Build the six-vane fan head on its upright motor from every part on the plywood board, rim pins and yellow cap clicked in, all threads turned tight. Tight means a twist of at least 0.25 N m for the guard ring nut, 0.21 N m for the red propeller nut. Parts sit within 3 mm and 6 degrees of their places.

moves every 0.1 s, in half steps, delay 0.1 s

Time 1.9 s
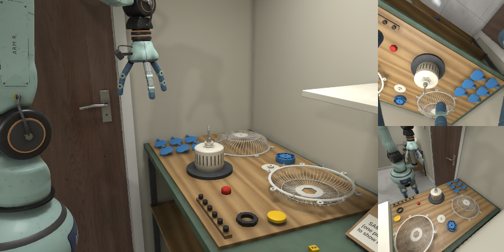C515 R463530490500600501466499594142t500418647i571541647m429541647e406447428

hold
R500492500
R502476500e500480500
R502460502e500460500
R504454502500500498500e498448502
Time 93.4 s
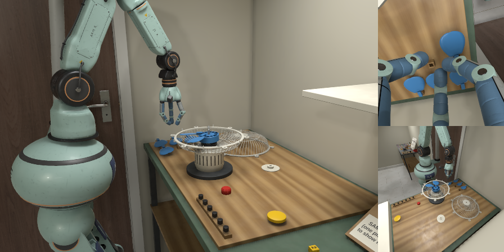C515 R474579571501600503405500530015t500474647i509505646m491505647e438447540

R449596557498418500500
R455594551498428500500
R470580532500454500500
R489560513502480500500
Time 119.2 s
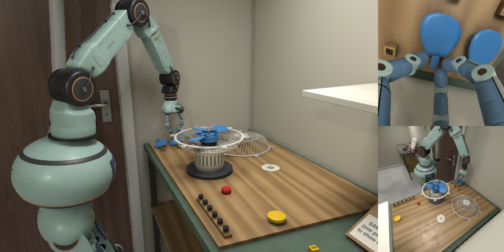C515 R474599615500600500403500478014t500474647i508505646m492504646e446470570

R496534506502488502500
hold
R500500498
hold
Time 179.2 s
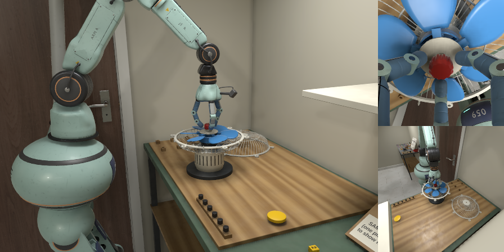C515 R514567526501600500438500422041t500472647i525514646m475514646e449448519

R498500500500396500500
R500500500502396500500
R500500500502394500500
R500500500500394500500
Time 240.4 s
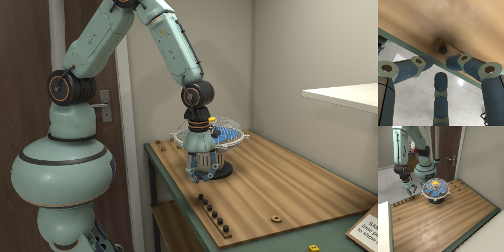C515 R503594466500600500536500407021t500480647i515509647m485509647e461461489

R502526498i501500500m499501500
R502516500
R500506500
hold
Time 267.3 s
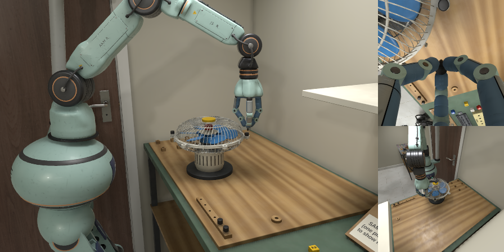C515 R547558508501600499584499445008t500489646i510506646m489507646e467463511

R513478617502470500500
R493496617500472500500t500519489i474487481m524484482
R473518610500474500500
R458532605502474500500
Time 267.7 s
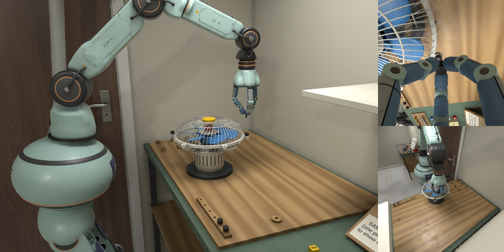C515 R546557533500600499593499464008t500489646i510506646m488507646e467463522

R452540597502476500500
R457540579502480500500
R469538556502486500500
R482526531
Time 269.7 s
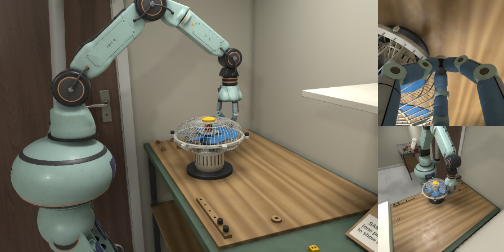C515 R537573552501600500598499480008t500489646i509506646m488507646e467465531

R500526500500500502500i476486482m525486482
hold
hold
R498506498t500515492i481489487m519489488
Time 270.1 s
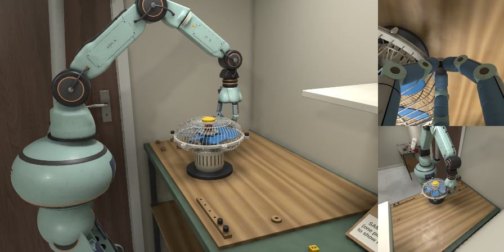C515 R537574552501600500598499480008t500489646i510505645m489507645e467466531

R500494498t500505498i493496497m507496497
R500476500500498500500t500499500i501500500m499500500
R502454496500496500500t500497500i502501500m497501500
R511434479502488500500t500496499i503502499m497502499
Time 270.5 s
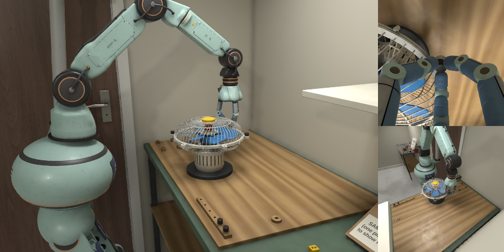C515 R537570552500600500598500481010t500487646i511506646m488507646e465464531

R523434456500480500500t500495500i505503500
R542456427500474500500t500496501m497501501
R552480405500474500500t500497501i503502501m498501501
R551500391500474500500
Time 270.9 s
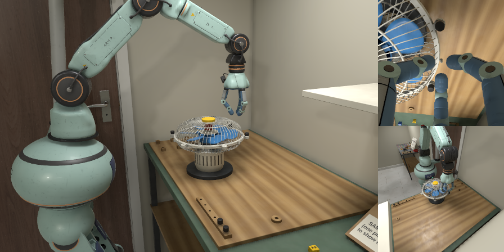C515 R545560537500600501600500499020t500482646i515508646m484509646e467463524

R541508385500474500500
R521518382500472500500i501501500
R501526386498472500500
R483534389498474500500
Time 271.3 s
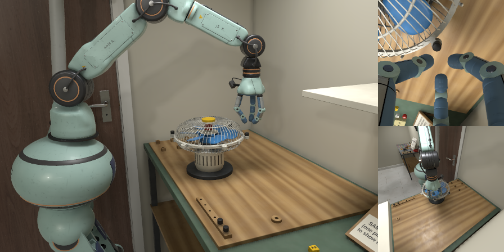C515 R550563512500600501598500519022t500481647i517509646m484510646e471467513

R471540390500474500500
R461544394500474498500
R456546399498474498500
R450548399498474500500
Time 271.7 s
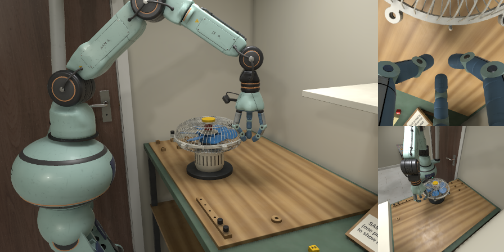C515 R542573489501600501592499538022t500481647i517510646m484510646e469466502

R450548401498476500500
R452548403500476500500
R452550401500476500500
R452550399498476500500
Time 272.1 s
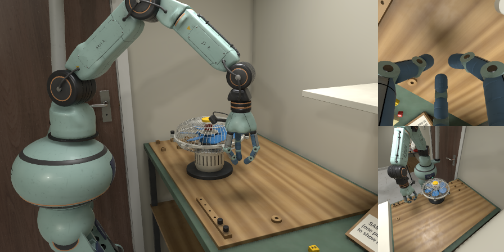C515 R532584467501600501584499555022t500481647i517510646m484510646e469468491

R452548401498476500500
R452548401498474500500
R452548401498474500500
R454548405500476500500
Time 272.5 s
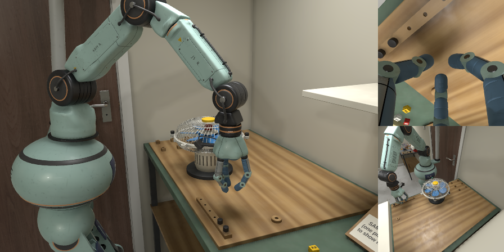C515 R521594445501600500572499569022t500481647i517510646m484510646e468473478

R459550416500480500500
R472550444498486500500
R486546473
R496528492498498500500
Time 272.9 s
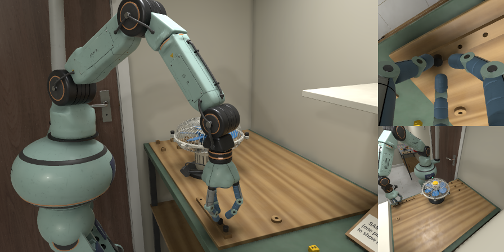C515 R515605432501600500564499577022t500481647i517510646m484510646e468480469

R498510498
hold
hold
Rt500505500i496498500m504498500
hold
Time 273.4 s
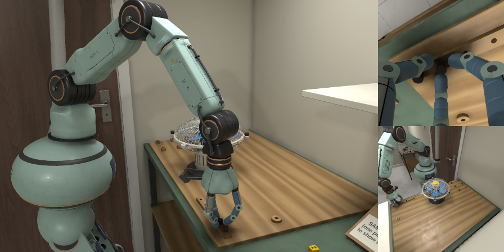C515 R515606432500600500564500577021t500482647i516509646m484509646e468481469

Rt500505500i496498500m504497500
Rt500505500i496498500m504497500
Rt500505500i496498500m504497500
Rt500501500i499500500m501499500
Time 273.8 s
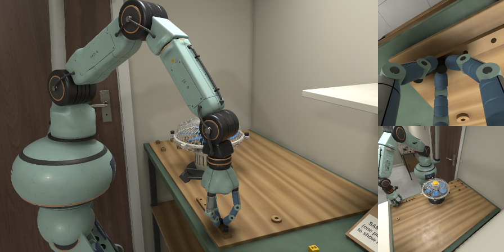C515 R515606432500600500564500577012t500487647i513508647m488507647e468481469

Rt500508496i490494494m511494494
Rt500516491i481488487m520488486
R500498500t500521486i475485480m526485479
R500480504i475486482m525485481
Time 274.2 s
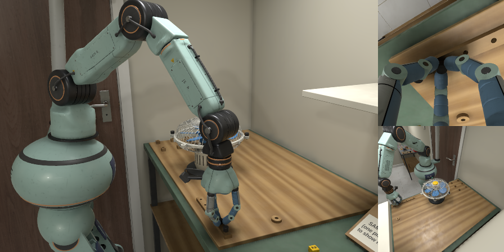C515 R515606432500600500564500577008t500489646i511506646m489506646e468481469

R497460512i476486482
R487450541t500519489
R474450572
R468448592
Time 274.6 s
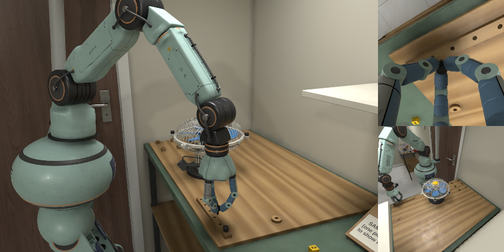C515 R512596440501600500564500577008t500489646i511506646m489506646e465470475

R466448598500502502500
R466450600502502502500
R466448602
R466448602502502500500
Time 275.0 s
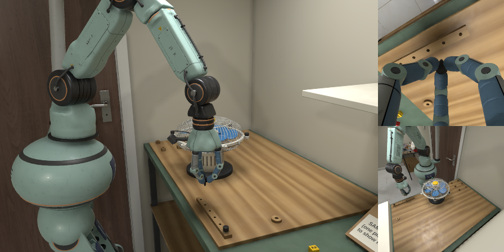C515 R504585462501600500565500576008t500489646i511506646m489506646e456456490

R466450598
R466448600
R468448600500502502500
R468450598
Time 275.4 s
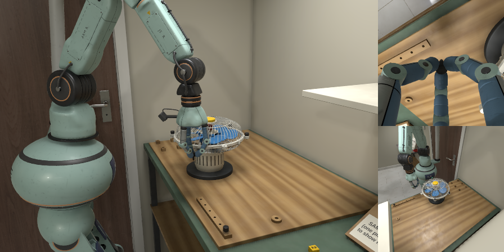C515 R497574484501600499566500575008t500489646i511506646m489506646e444446503

R470456590
R476472570
R485490547
R494498524t500517490i479489486m522487484
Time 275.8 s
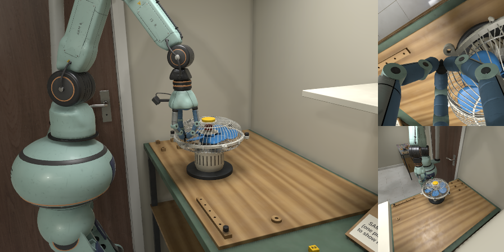C515 R491568499501600499566500575008t500489646i511506646m489506646e435441510

R499500508t500514493i483491490m518490489
Rm518489488
hold
R500500498502502500500t500514492
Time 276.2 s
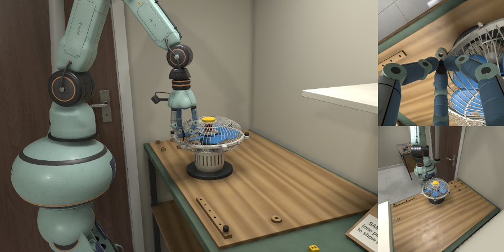C515 R491568500500600500566500575009t500488646i511506646m489506646e434441511

R500510498
R498520500
R500522500
R500520500
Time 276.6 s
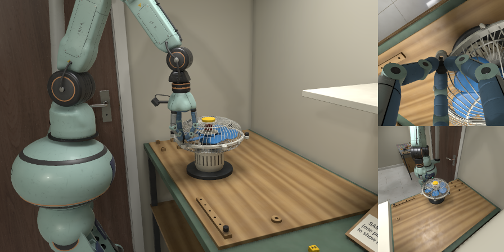C515 R491571500500600501567499575009t500488646i511506646m489506646e437442510

hold
hold
Rt500516491i480489487m520488486
Rt500517491i479489486m522487485
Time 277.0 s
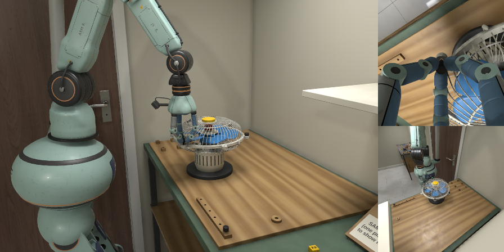C515 R491572500501600500567499575009t500488646i511506646m489506646e438442510

R500504500t500520488i476487482m525486481
R498510500
R498518500i476487483
R500524502
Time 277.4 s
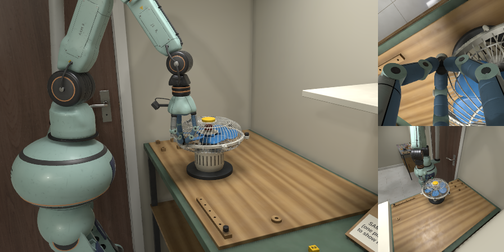C515 R491574500501600500567499575008t500489646i511506645m489506646e439443510

R500524500
R500522500
hold
hold
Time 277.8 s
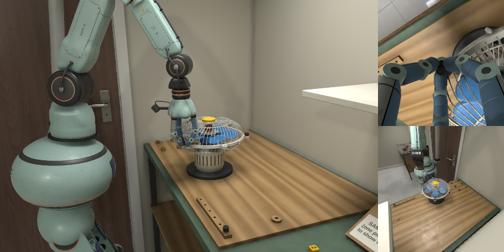C515 R491575500501600501567499575008t500489646i511506645m489506645e440443509

R500504500t500510495i487493493m513493493
R500492500t500499500i499500500m501500500
R500474500t500498500i502501500m498501500
R502462494500496500500t500496499i503501499m497501499
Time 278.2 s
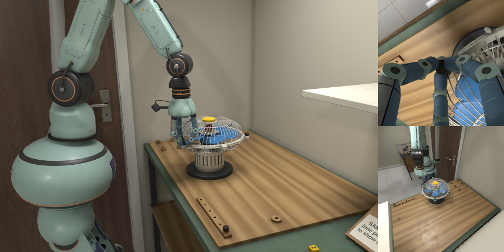C515 R491573500501600501567499575012t500487646i512507646m488507646e438442510

R512478465500486500500i503501499m497501499
R526508430500474500500t500495501i503502501m497502501
R534532408500466500500i503502501m497502501
R536542400498460500500t500497501m498502501
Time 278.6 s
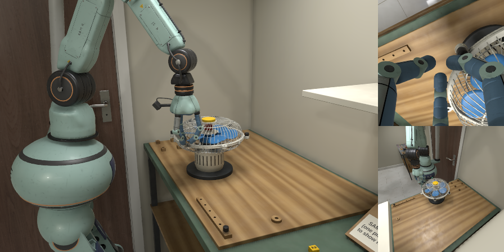C515 R495573487500600501553499585019t500482646i515509646m485508646e442445504

R534544398498460500500i502501501
R534546396498460500500
R536546396498460498500
R536546396500458498500
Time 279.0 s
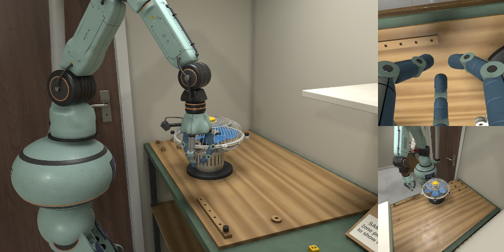C515 R503582465500600501525499597022t500481647i517510647m484509646e454454492

R536546396500458498500
R536546398498460498500
R536546398498460498500
R536546396498460498500
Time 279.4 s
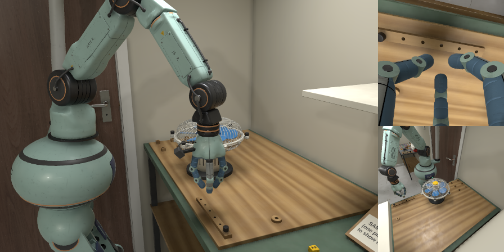C515 R511592443500600501494499600022t500481647i517510647m484509646e463467477

R534546400498462500500
R531548414498466500500
R520550441498476498500
R510544473498488498500
